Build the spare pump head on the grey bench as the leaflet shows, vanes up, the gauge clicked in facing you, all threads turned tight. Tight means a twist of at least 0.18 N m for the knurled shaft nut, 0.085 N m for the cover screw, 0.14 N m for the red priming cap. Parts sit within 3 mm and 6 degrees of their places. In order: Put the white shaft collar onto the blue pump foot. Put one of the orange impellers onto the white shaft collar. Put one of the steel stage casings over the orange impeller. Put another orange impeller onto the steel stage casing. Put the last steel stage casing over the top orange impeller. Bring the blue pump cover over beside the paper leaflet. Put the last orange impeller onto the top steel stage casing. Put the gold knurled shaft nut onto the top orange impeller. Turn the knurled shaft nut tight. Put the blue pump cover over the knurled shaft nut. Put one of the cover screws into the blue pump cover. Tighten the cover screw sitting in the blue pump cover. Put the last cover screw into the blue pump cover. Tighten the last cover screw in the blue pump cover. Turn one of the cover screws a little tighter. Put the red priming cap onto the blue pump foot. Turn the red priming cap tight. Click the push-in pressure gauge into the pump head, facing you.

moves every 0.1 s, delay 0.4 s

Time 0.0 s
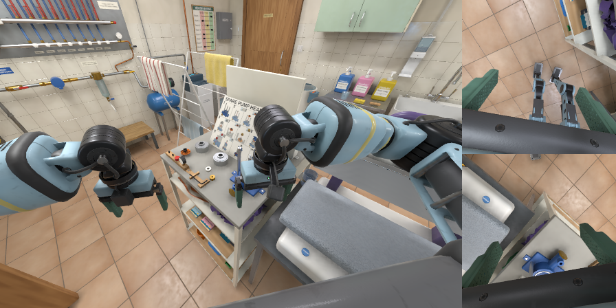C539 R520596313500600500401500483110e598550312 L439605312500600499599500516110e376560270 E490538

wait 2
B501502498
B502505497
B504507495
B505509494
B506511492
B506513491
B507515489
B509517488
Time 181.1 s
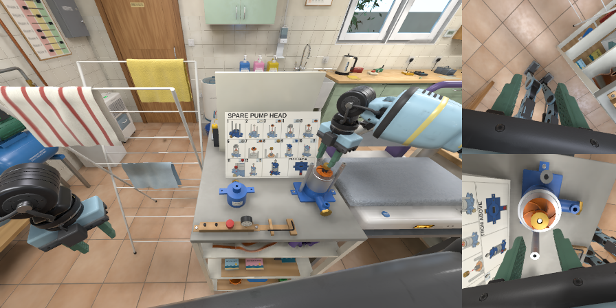C541 R579600353500600500545500411040e626549290 L416614292500600500580500560048e359562240 E492540

R435512494500468500500e462501527
R435511493500468501500e458501526
R437511494500468501500e456503523
R439513494500470500500
R444515494500474500500
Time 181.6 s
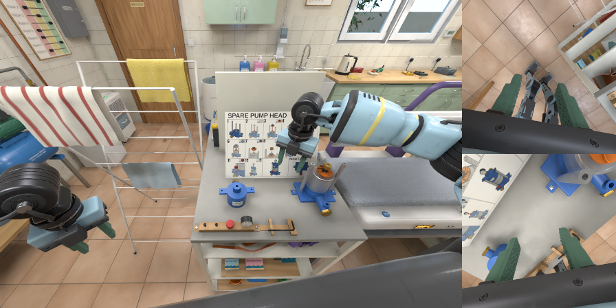C541 R541606349501600500591499458056e608550305 L416614292500600500580500560048e359562240 E492540

R453518495500482501500
R465519497500490501500
R478516498
R488511499501499500500
R495505499
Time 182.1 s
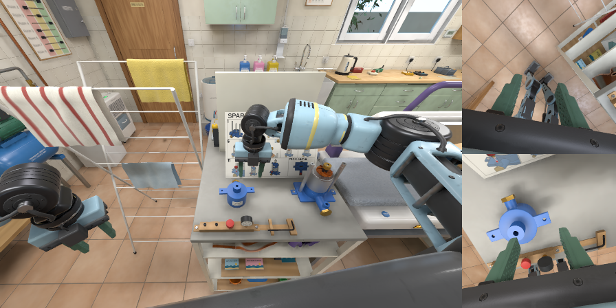C541 R511615346500600499600500503056e585554316 L416614292500600500580500560048e359562240 E492540

R498501500
hold
R500500500
R500501500500500500492
R500506500
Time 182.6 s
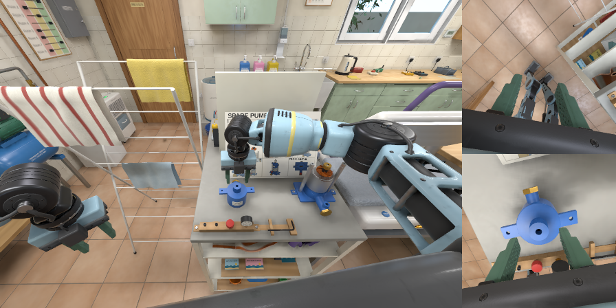C541 R506619346500600500600500505056e578557317 L416614292500600500580500560048e359562240 E492540

R500513500
R500520499
R500523499500499501500
R500519499
R501513500
R500506500
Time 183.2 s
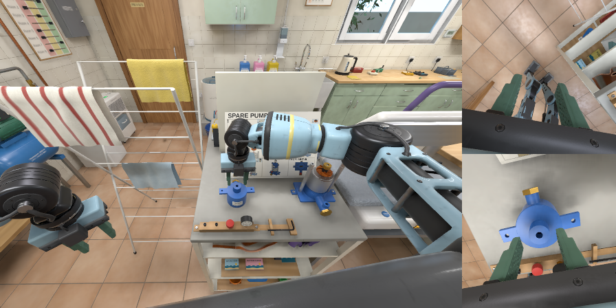C541 R506624345500600500600500505048e578559317 L416614292500600500580500560048e359562240 E492540

R500502500
hold
R500500500499500500460
R500500500499500500460
R500500500500500500460
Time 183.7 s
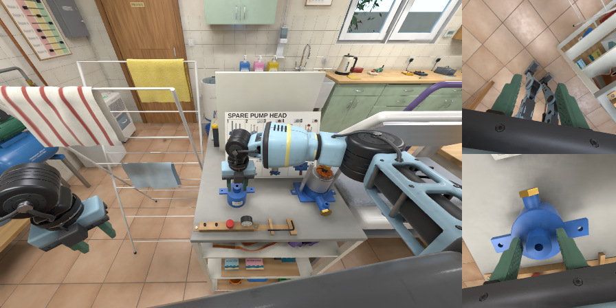C541 R506630345499600500600501506048e578563317 L416614292500600500580500560048e359562240 E492540

R500500500500500500468
hold
hold
hold
hold
R500495500
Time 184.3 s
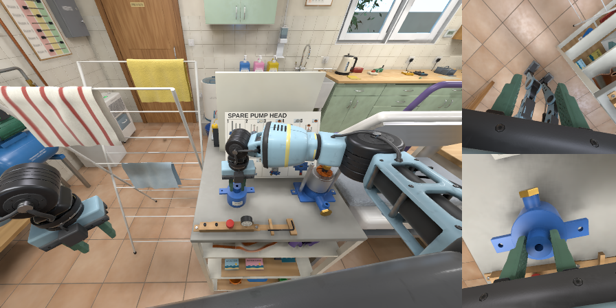C541 R506630345499600499600501506032e578563317 L416614292500600500580500560048e359562240 E492540

R502488500
R508476501
R517467502501501500500
R530460503
R541457504500501500500
R547457505500502500500e539476487
R549457505500502500500
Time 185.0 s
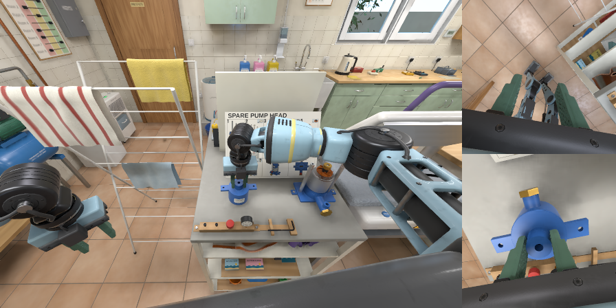C541 R512619346499600500600501505032e582558316 L416614292500600500580500560048e359562240 E492540

R550457505500502500500
R551458505500502500500
R552461505
R553466506499501499500
R555475506
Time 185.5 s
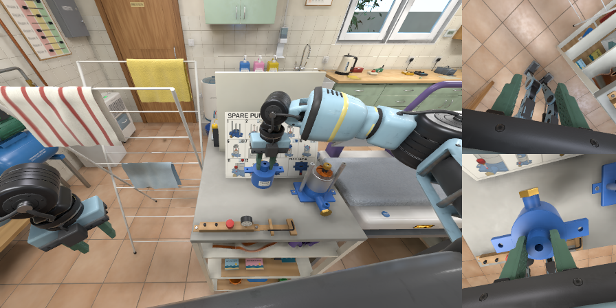C541 R535598348499600500600501502032e603547308 L416614292500600500580500560048e359562240 E492540

R557484506500501500500
R559493506
R557498506e523501478
R548503505e518501482
R537504504e513503486
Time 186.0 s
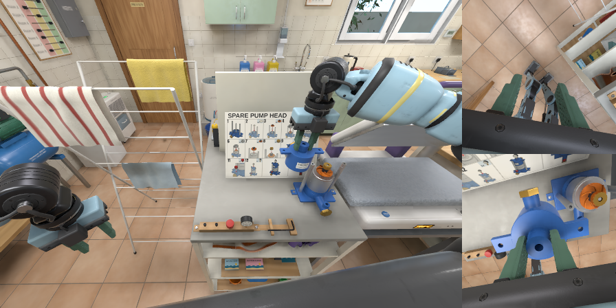C541 R568583352499600500600501500032e619543297 L416614292500600500580500560048e359562240 E492540

R523505502e508503491
R512503501
R504503500
hold
hold
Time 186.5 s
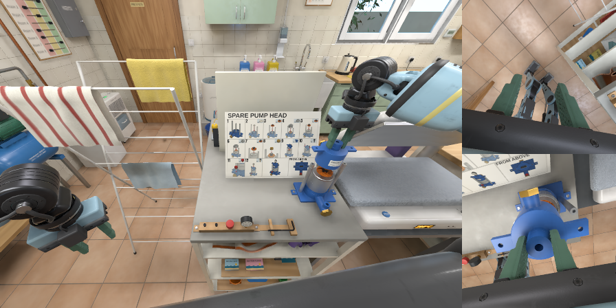C541 R589585353499600500600501500032e627544287 L416614292500600500580500560048e359562240 E492540

hold
R499502500
R499507500
R499514500
R499520500
R500522500
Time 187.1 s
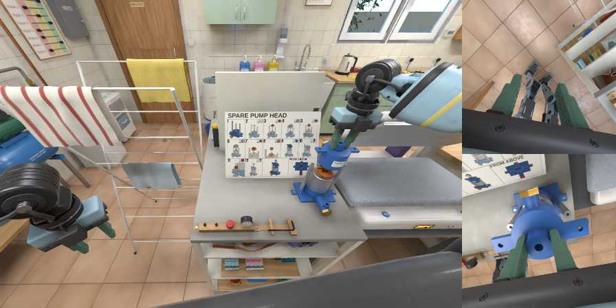C541 R589586354500600500600500500032e628545287 L416614292500600500580500560048e359562240 E492540

R500520500
R499515499
R499511499500499500500
R500506500
R500503500
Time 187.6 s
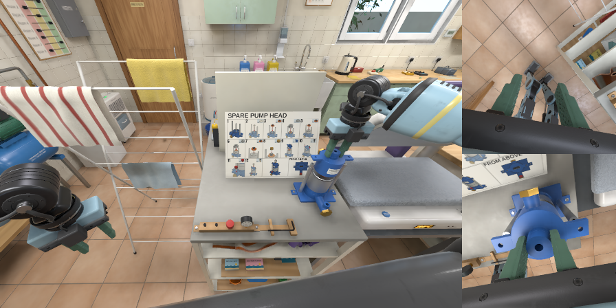C541 R589598354500600500600500500032e629548287 L416614292500600500580500560048e359562240 E492540

hold
hold
R500500500500500500512
hold
hold
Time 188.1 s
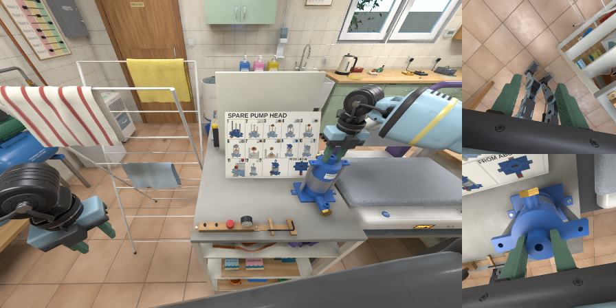C541 R589600353500600500600500501032e629550287 L416614292500600500580500560048e359562240 E492540

R500501500
R500500500
R500494500
R499487500
R497478499500499500500
R494473497500496500500
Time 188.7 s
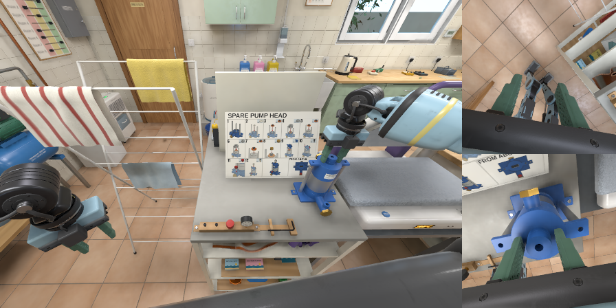C541 R589601354500600499600500501044e629550287 L416614292500600500580500560048e359562240 E492540

R483480493500489500500
R471492489500482500490
R459506485500474500500e492498509
R450517482500468500500e489501512
R446522480500466500500e485505516
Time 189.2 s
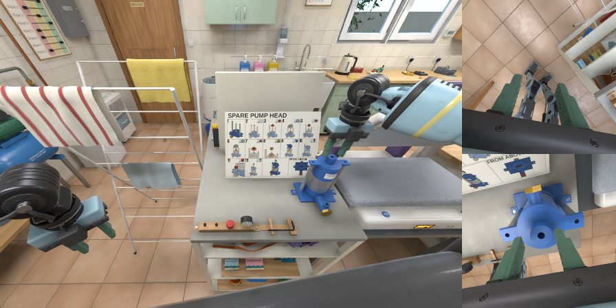C541 R585590352499600500600501509044e628547288 L416614292500600500580500560048e359562240 E492540

R446523480500466501500e482506519
R446523480500466501500
R446523479500465500500
R446521480500465500500
R446523480500466500500
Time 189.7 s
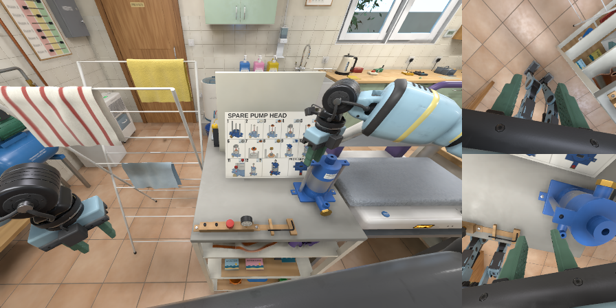C541 R559598343500600500578500562034e621548295 L416614292500600500580500560048e359562240 E492540

R446523480500466501500
R446523480500465501500e459509521
R446523480500465500500e455509519
R446523480500466500500e452511516
R447523481500468500500e451512513
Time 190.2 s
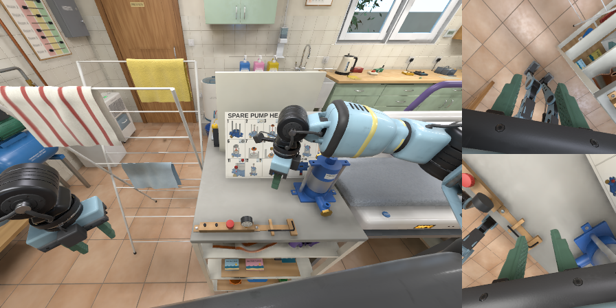C541 R529611331500600500523500597034e603554308 L416614291500600500580500560048e359562240 E492540

R450522482500472501500
R456519484500479501500
R465515486500486501500
R476509491500493501500
R486505495
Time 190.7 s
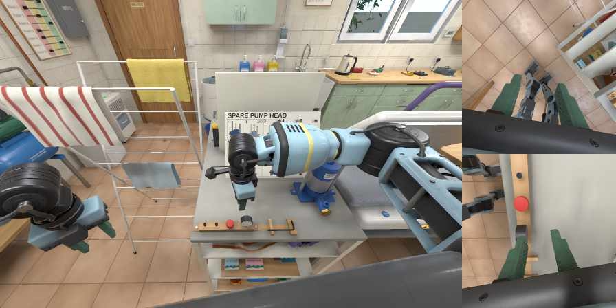C541 R499624321500600500462501593034e577560317 L416614292500600500580500560048e359562241 E492540

R494502498
hold
hold
R501506499501500500492
R501513498
